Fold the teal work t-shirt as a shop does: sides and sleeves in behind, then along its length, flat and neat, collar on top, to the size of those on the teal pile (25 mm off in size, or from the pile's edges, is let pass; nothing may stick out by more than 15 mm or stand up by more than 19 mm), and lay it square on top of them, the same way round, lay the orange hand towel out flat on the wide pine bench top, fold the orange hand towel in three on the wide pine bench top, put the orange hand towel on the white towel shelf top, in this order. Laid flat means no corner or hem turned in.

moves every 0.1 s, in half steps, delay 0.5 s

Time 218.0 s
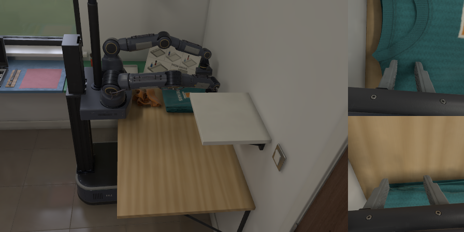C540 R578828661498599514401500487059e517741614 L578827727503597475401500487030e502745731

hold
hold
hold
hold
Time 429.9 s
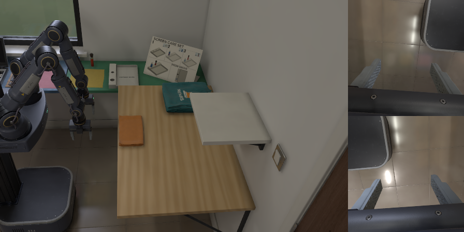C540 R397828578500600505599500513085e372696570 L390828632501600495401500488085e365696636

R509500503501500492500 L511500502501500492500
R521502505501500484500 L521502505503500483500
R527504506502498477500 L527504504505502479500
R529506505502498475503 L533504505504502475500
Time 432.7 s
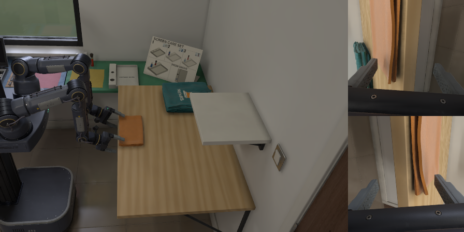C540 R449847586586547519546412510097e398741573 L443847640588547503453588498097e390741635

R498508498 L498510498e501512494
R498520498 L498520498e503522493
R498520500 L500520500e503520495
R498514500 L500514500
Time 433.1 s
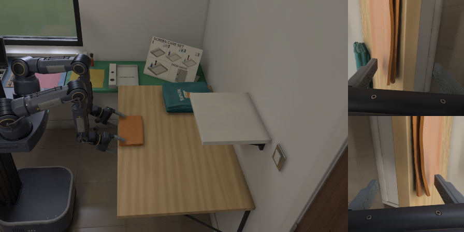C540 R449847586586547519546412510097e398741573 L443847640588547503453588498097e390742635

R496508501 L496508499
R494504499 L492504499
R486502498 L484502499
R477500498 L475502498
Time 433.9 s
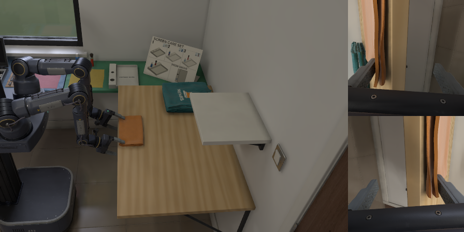C540 R448851586586547519546412510098e399746573 L442852640589546503454589498098e391746634

R479500497e497504507 L477500498
R485500496 L483502497
R491500497
hold
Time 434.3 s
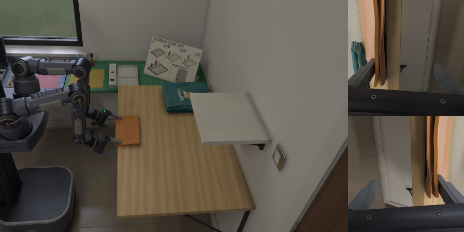C540 R442851585586547519546412510098e398746574 L436852639589546503454589498098e391747633

hold
L498500500
hold
R498498500500500500490 L498498500500500502490
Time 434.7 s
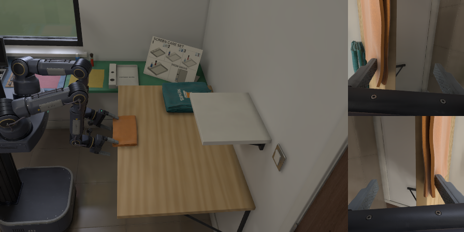C540 R439851585586547519546412510098e398746575 L432852639589546503454589498098e391747633

R500490500 L500490500
R502482500500500500476 L502482500500500500476
R504480501 L506480499
R506480501500500500468 L506480499500500500469
R506480501 L506482499
R504482501500500502482 L504484501500500502483
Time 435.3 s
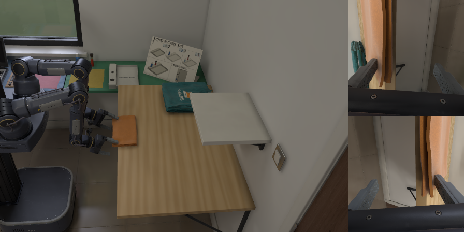C540 R439851585586547519545412510097e398746575 L432851639588547503453588498097e391746633

R506484501 L506484501
R506486501500500500486 L506484501500500500486
R506486501 L508484499e497486494
R504486501500500500490 L506486499500500500490
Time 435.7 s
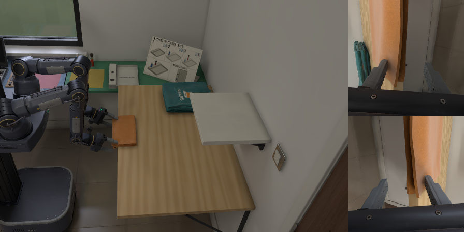C540 R441847585586547519545412510060e397741575 L434847639588546503454589498060e390742633

R506486501 L504488499500500500490
R504490501500500500490 L504492501500500500490
R504492501 L504492501
L502494500
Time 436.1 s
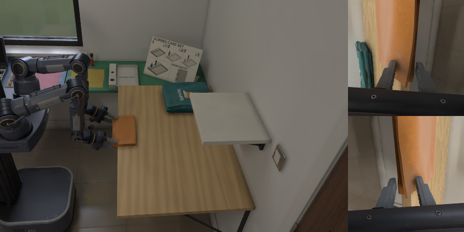C540 R442844586586547519546412510033e397738574 L436844639588547503453588498033e389738633

R502496500 L500496500
L500498500500500500493
L500498500500500500504
R498498500500500500492 L500498500500500500490
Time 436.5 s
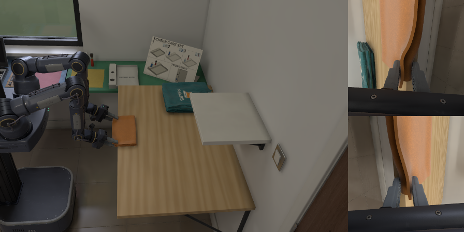C540 R443842586586547519546412510018e396736573 L437842639588547503453588498019e389736634

R498498500500500500492
R500500500500500500492
hold
R498498500500500500493
R498498500500500500494
R498500500500500500494
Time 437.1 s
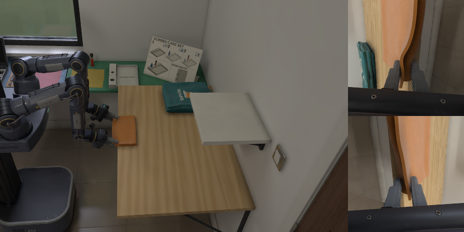C540 R444841586586547519546412510016e396735573 L437841639588547503453588498018e389736634

R498500498500500500494
hold
hold
R502490500500500498500 L502488500500500498500
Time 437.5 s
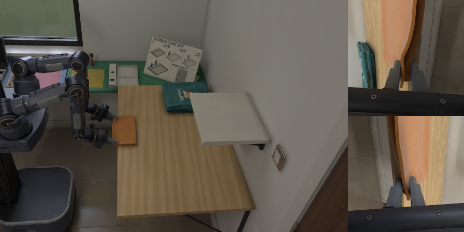C540 R444841586586547519546412510012e396735573 L437841639588547503453588498017e389736634

R504478501 L504478501499500496500
R508470501501500496500e492478501 L506470501
R510464500 L508464501501500496492
R512458502501500494500 L512458502501500494492
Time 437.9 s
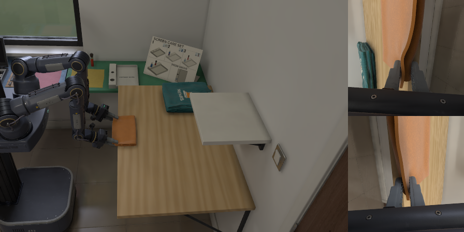C540 R444841586586547519546412510011e397735573 L437841639588547503453588498017e389736634

R516452501501500492500 L515452504501500494492e490470500
R523446502501500492500 L519448503501500494500e486464498
R527440502501500492500 L525440502499498492500e482458503
R527438502501500494500 L527436504499498492500e481458507
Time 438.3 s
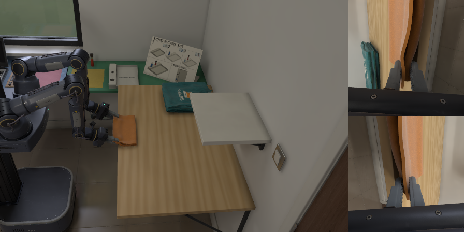C540 R445835586587545519544411509011e395731573 L439835639589545503455590498015e387731634

R525434504503500493500 L527434504501500492500e479454507
R525432504503500491500 L527432504501500492500e477456508
R525432502501500492500 L525432504501500492500e475456508
R525432502501500494500 L525432502501500494500e475458506
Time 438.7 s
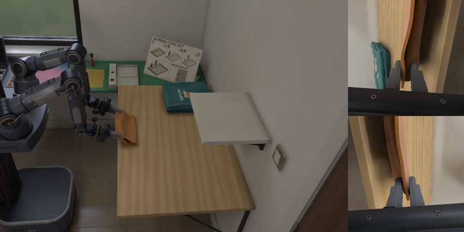C540 R450826587590540520539408508011e393725571 L443826640591541503459591499015e385725634

R523436502501500494500 L523436502501500494500e475460506
R519442503 L519440503501500494500e477466508
R516448501499500496500 L517448503e479472507
R508468501 L508470501500500498500e488484504
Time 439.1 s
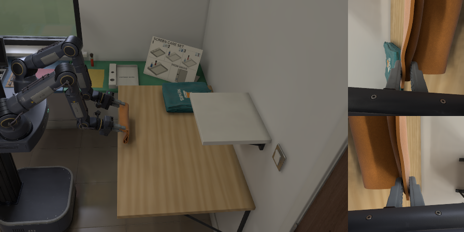C540 R457809587592534520534406507011e388713568 L450810641594535504465594499014e379713636

L500490500e498498500
L498498500
hold
hold
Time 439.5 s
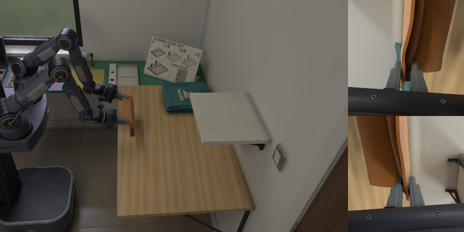C540 R461797588593531520530405507010e383705565 L455797641595531504469595499014e373704638

hold
hold
hold
hold
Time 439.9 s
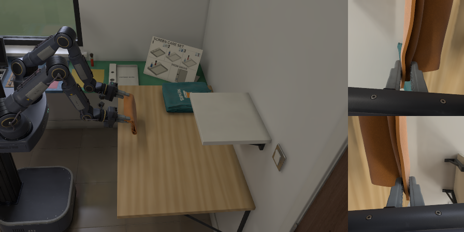C540 R462796588593531520530405507010e383704564 L455796641595531504469595499014e373704638

L496498501
hold
hold
hold
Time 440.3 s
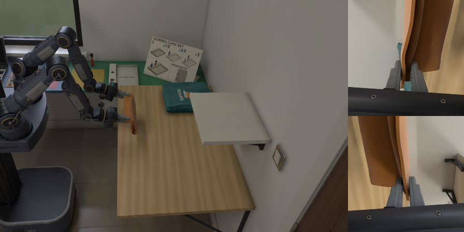C540 R462796588593531520530405507010e383704564 L455796641595531504469595499014e373704638

hold
hold
hold
hold
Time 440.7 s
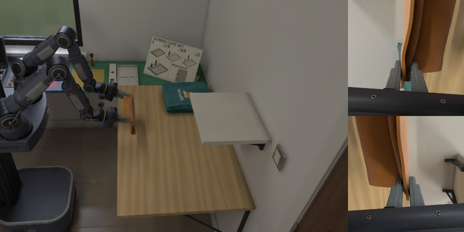C540 R462796588593531520530405507010e383704564 L455796641595531504469595499014e373704638

hold
hold
hold
hold
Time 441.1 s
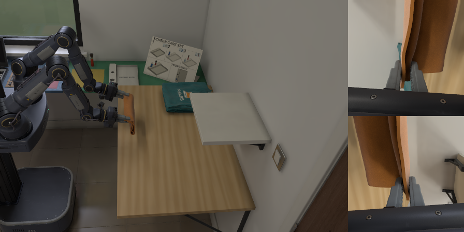C540 R462796588593531520530405507010e383704564 L455796641595531504469595499014e373704638

hold
hold
R498474500 L498476498
R498450500 L498450498
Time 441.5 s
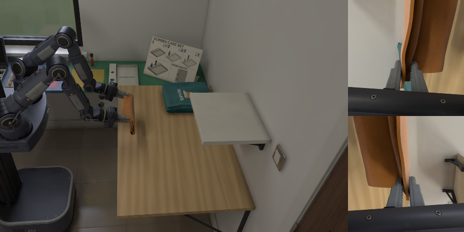C540 R462796588593531520530405507010e383704564 L455796641595531504469595499014e373704638

R496436499 L496436501
R498434498 L498432500
R498426498e454456481 L500426500e450456506
R498420498e448456480 L498420498e444456505
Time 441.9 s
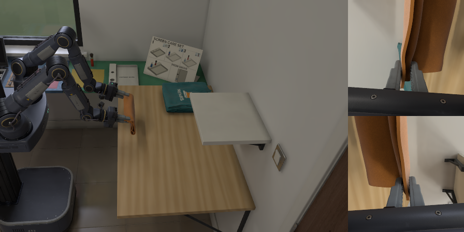C540 R462794588593531520530405507010e382702564 L455794641595531504469595499014e372702638

R498414500e448456476 L496414501e441456510
R498410500e445460474 L498410500
R498408500e444462477 L500408500
R498406498e442466479 L498406500
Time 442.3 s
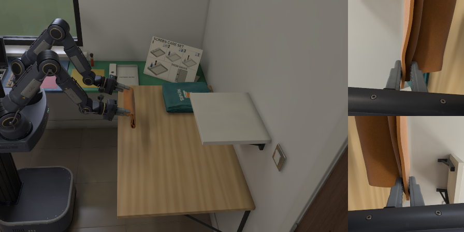C540 R462779588593531520530405507010e373693559 L455780641595531504469595499014e362692641

R498404498e442470481 L498402500
R498404498e444476489 L496404501
R498404500e443480497 L498404500
R498408500e446484507 L496408499
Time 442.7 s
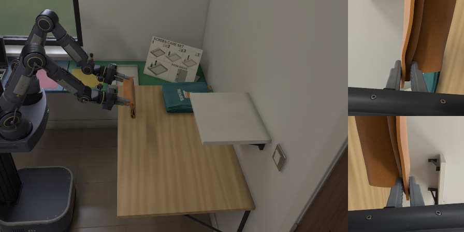C540 R462763588593531520530405507010e363685555 L455763641595531504469595499014e351685642

R498410498e447486521 L496410499
R496412499e447490537 L496410499
R496418499 L496416501
R496422499 L496422501
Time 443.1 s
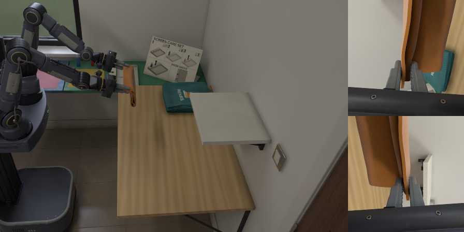C540 R461740588593531520530405507010e347677551 L454740641595531503469595499014e334677644

R496426499 L496426499
R496430499 L494432499
R495440497 L496442499
R495448497 L496450501
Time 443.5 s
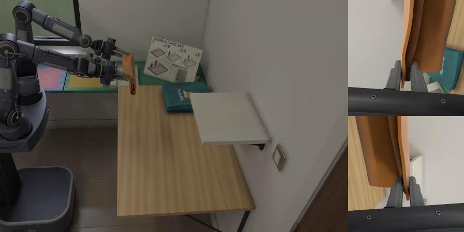C540 R461723588593531521530405507010e338675555 L454723641595531503469595499014e327675640

R498470498 L496470501
R498488498
hold
L498498498
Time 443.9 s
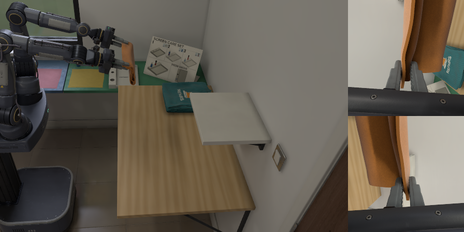C540 R460706588593531520530405507010e329677568 L453706641595531503469595499014e321674632

hold
hold
R498500498
hold
L498498500
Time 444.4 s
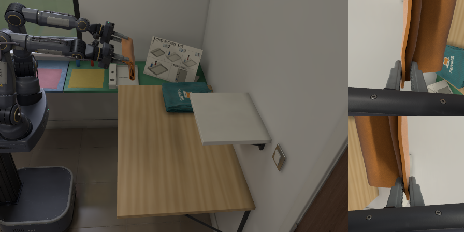C540 R460702588593531520530405507010e328677570 L453703641595531504469595499014e320675630

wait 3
B503497500
B509492500
B516486500
R503502493 B523480500
B528474501
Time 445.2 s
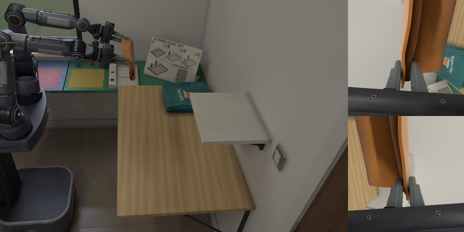C540 R460702588593531520530405507010e328677569 L453703641595531504469595499014e320675630

R499500494502500500500 B534470501
B538466501
B542462500
B546459500
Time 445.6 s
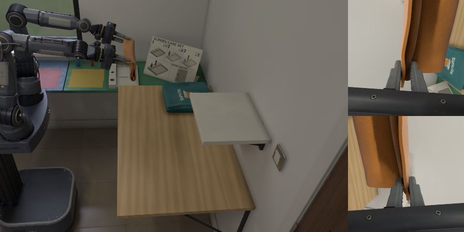C540 R465702585593531520530405507010e335677565 L458702638595531504469595499014e327675626

B549457501
B551455501
B551454501
B551454501
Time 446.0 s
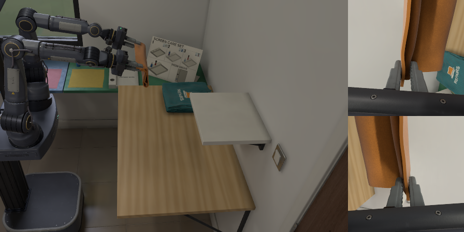C540 R483702573593530521530405506010e353677551 L476703626595531504469595499014e346675613

B551455501
B549456500
B547458500
B544461501
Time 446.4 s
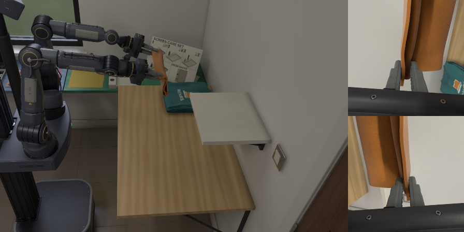C540 R507703556593531521530405506010e378677535 L500703610595531504469595499014e370675596

B538466501
B535469501
B529474500
B523479500
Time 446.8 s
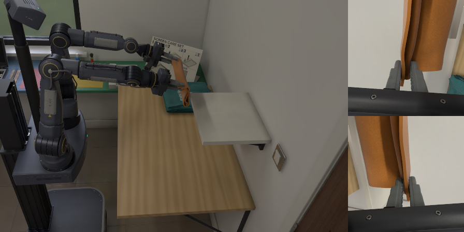C540 R532703540593531521530405506010e402677518 L524703594595531504469595499014e394675580

B517485500
B511490500
hold
hold
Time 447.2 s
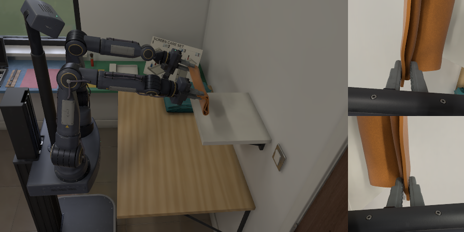C540 R548703529593531521530405506010e415677509 L541703582595531504469595499014e407675571

hold
hold
hold
hold
